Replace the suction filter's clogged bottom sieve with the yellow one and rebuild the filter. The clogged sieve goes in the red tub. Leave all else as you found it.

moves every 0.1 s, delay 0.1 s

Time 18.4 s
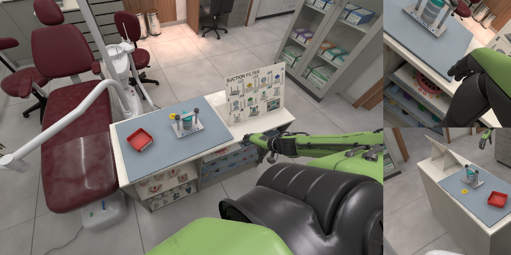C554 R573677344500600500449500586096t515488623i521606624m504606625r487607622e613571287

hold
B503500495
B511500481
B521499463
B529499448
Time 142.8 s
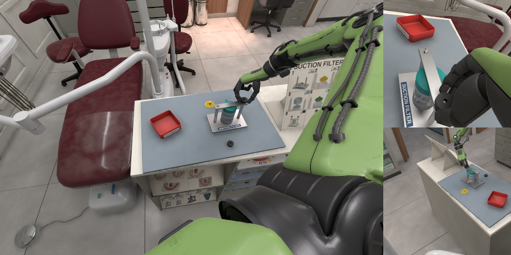C554 R558626379494597476410505543022t515527624i523563625m506564624r490540566e586536325

Rt505542479i497482493m499483492r500500497
R498499501501497500500i497481492m499482491r500500497
R498499501504488498500t505540480m500482492r500500497
R497499500507479497500t504535484i498483494m500484494r500500497
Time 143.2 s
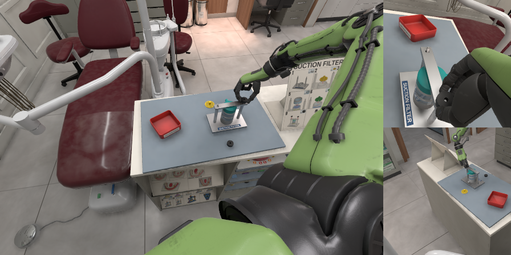C554 R558626379495597477409505541018t516530623i523562624m506563623r490540562e586536326

R497499499509472496500t502530488i498487496m499487496r500500497
R497499498509466497500t500525491i498490497m498491496
R498499498508465497500t499518494i498493498m499494497r500501497
R498500499506465498500t498513496i499496499m500496498
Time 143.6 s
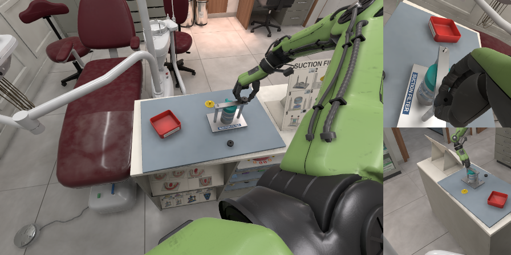C554 R558625379506599489400506503019t517529624i524562624m506563624r490540558e580534329

R499500499505465499500t498510497i499497499m500498499
R500500500504466501500t498512497i499496499m500496499r499501499
R500500500505470504500t499516496i499494499m500494498r499502499
R501500500506475507500t500523492i499490497m500490496
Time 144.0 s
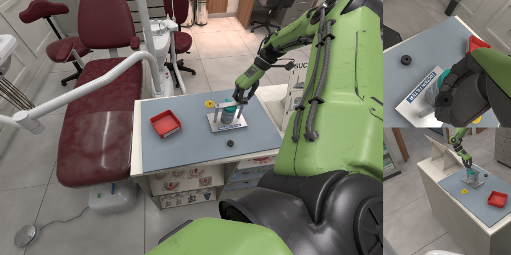C554 R558625378508600503414508449020t516528624i523563624m506564624r490542556e569535335

R501500500505485505500t500525491i498489496m500489495
Rt499524492i498488497
R499500501t499522493i498489497m499489496
Rt499521493
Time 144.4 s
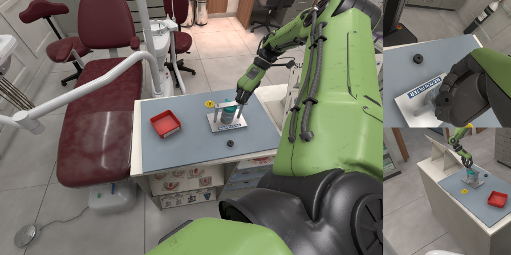C554 R558625378501600508424506435019t516530624i523563624m507564625r489543555e569536335

Rt499515495i499493498m499492497
Rt500505499i500498500m500498499
R499499501500502499500t500499500i500501500m501501500
R498497502497512496500t500498500i500502500m501502500
R498496502494522494500t500497500i500503500m501503500
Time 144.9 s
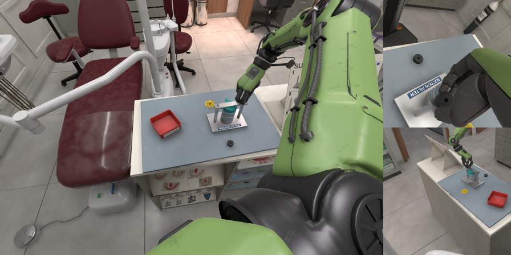C554 R558625378501600508424506436021t516528624i524564625m506565625r489543555e569536335

R499496502494529495500t500496500i499504500m500504500
R499498501496532498500t499495500i499506500m500505500r500498504
R500500500496532500500i500505500r501497506
R501500500495532501500i500503500r501498507
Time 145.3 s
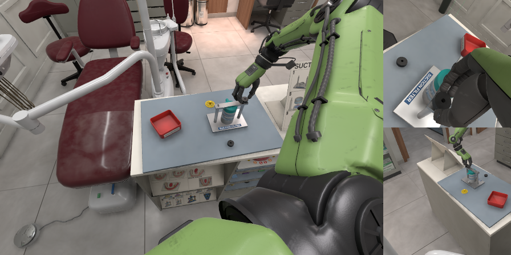C554 R558624379509600497405508470030t516524624i523569625m507569625r489543556e574534332

R501500501493534502500m499501500r500499506
R500500502491534503500r500500505
R500502502490532504500
R501504502491527503500
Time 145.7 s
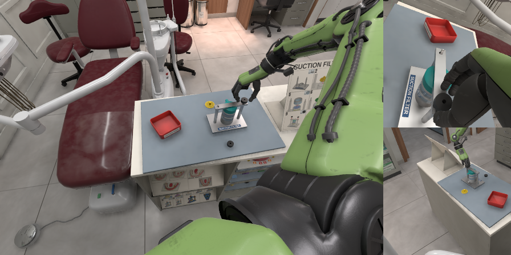C554 R557625379500598482404505526035t515522624i523572625m506571625r490540565e584535326

R501503501495515502500
R500501500498505501500
R499500500500501500500
hold
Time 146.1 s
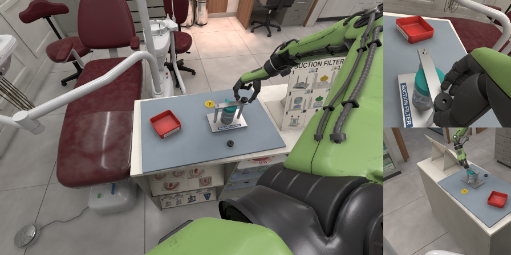C554 R557625379493597475410505544035t515522624i523572625m506571625r490541566e586536325

hold
Rt500504500i500497500m500496500
R500500499t500505500i500496500m500495500
R500501499500499499500i500496500m500495500
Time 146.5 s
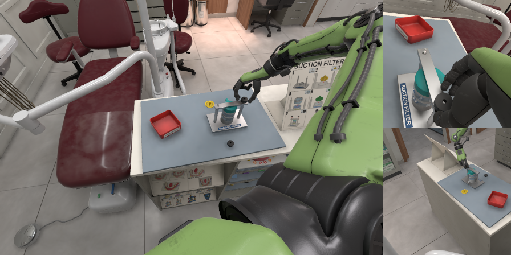C554 R557625379493597476410505544030t515524624i523570625m506568625r490541566e586536325

Rt500499500i500496500m500495500
R499500500501499500500i500496500
R499500500501498500500t500505499i500499500m500498499
Rt502522494i499492497m500492496r500500498
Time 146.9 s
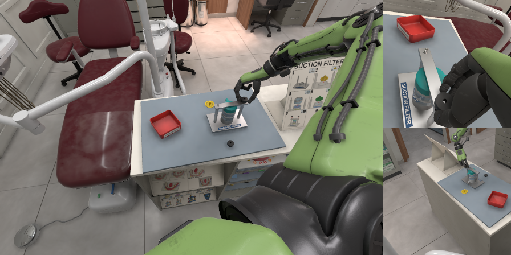C554 R557626379494597476410505543026t515524624i523565625m506564625r490541566e586536325

R500500500501497499500t504539484i498484494m499484492r500500497
R499499499504488498500t506546476i497479492m499481490
R497499499507479497500t505543478r500500497
R497499498509472497500t505541480m500482492r500500497
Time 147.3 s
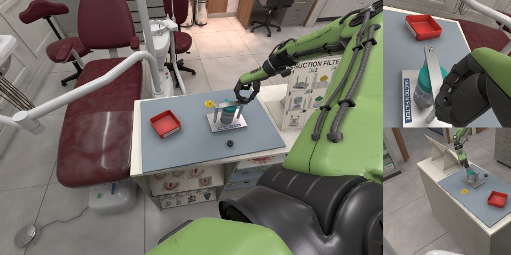C554 R558626379500598481404505526017t516530624i522564624m505560623r490541563e583535327

R497499498510467497500t503536483i499483494m501486494
R498499498508465497500t502530488i500487496m501489496r500500497
R498499499506465497500t501523492i500491497m501493496
R499500499504465499500t500515496i500494499m500495498r500501497
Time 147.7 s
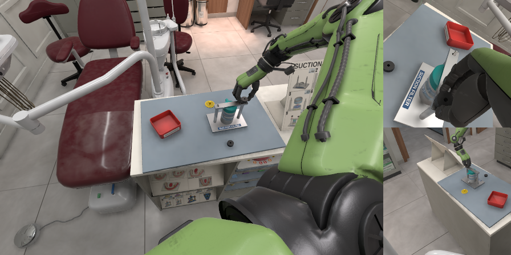C554 R558626378509599496403508477018t516529624i523564624m506561624r490541559e575534332

R500500499504466501500t499511497i500497499m501497498
R500500499505470504500t499508498i500498500m501498499r500501498
R501500499506476506500t499506498i500499500m500499499r500501499
R501500500504487505500t499507498i499498500m500498499
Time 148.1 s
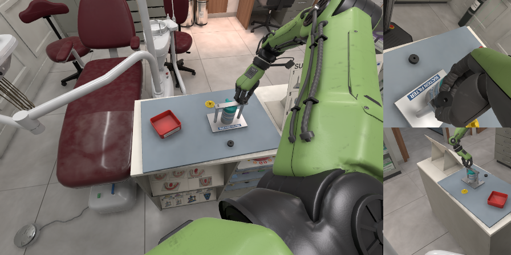C554 R558626378503600507422506437020t515528624i524565625m506563625r490542557e569535335

R500500500502496501500t500512497i499495499m500495498
Rt501517495i499492498m500492497
Rt501520493i499490497m499491496r500501500
Rt501515496i499493498m499493497
Rt500505499i499498499m500498499r500500499
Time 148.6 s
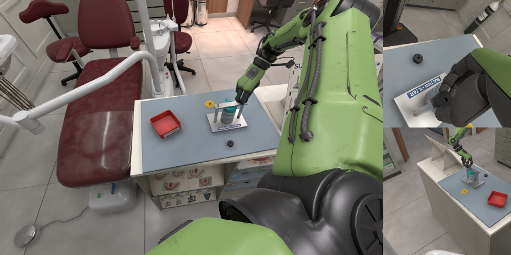C554 R558626378501600508425506435019t515529624i524564625m506562624r490543556e569536335

R500499500500502499500t500499500i500501500m501502500r500499500
R499497501497512496500t500497500i500503500m501503500
R499496501494522494500t500496500i500504500m500504500
R499496501494529495500t500496500i500504500m500504500
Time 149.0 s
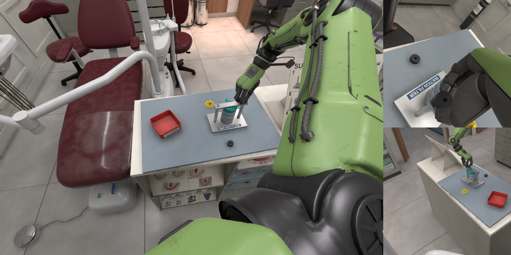C554 R558625378506600504417507444024t515527624i524567625m507565625r490542556e569535335

R499498501496532498500t500496500i500504500m500506500r500499504
R500500501496532500500r500498506
R501500501495532502500r500499507
R501500501493534503500i500501501m500502501r500499505
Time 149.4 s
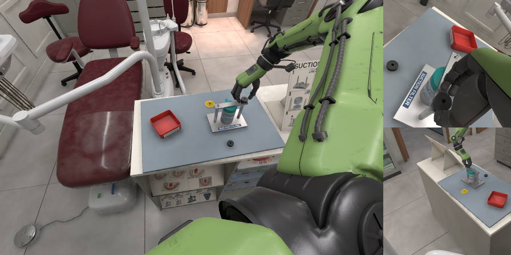C554 R558624379507599491400506494034t515523624i523571625m507571625r490540562e578534330

R501501501491534503500r500500504
R501502501490532503500
R500503502491527503500
R500502501495516502500
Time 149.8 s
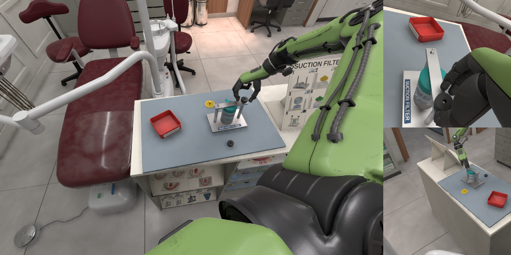C554 R557625379494597477408504540035t515522624i524572626m507572626r490540566e586535325

R500501500
hold
hold
Rt500504501i500494500m500494500
R500501500500499499500
